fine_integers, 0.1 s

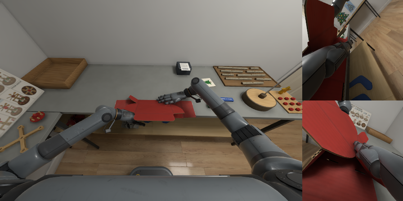R 541 -142 774, -22 29 -93, 14 95 27, 27, tips 54 105 74, 33 142 97, 6 153 101, -22 144 97. L 423 88 777, 20 -28 -94, -5 95 -29, 28, tips 58 -103 74, 33 -142 96, 6 -152 101, -22 -144 96. Base. Head 0 52. Camera 123 1 1370, 62 0 -78, 0 -100 0
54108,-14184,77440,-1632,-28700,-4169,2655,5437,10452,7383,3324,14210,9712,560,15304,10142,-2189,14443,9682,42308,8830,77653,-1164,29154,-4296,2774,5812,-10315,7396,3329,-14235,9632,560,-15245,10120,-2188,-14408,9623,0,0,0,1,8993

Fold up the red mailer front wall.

53761,-14315,76031,-1327,-28939,-3430,1155,5268,10465,7444,3139,13075,10795,560,15276,10159,-2176,14378,9738,45315,8815,75838,-215,27910,-4163,2789,5820,-10319,7394,3275,-14223,9639,560,-15247,10114,-2188,-14616,9318,0,0,0,-12,8973
